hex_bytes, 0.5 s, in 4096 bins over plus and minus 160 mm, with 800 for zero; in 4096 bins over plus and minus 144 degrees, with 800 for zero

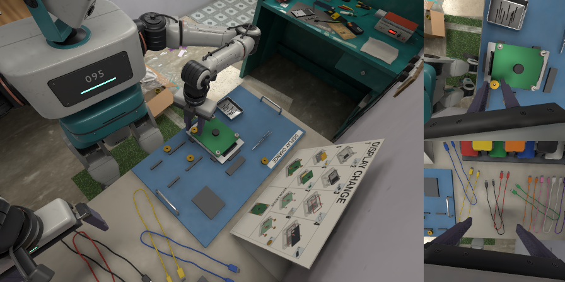R -253 540 49, 0 100 0, -76 0 -65, 128. L -9 672 452, 0 100 0, 90 0 -44, 35. Base. Camera 1598, 7 85 52, 100 -8 0

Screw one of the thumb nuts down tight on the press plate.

800800800800800800000800800800800800754C29800800800
